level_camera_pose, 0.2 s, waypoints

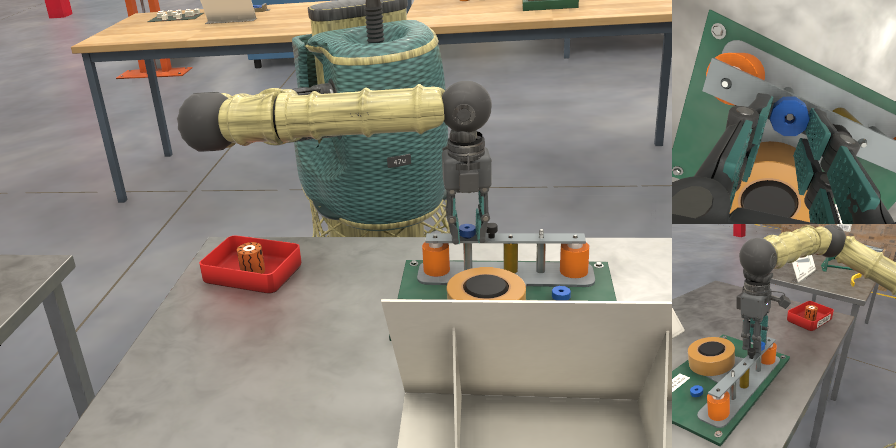R 176 652 1252, -1 100 0, 100 1 -5, 33. Camera 754, -4 44 90, 100 10 0
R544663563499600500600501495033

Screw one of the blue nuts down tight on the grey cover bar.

R542663564500600500579501439023
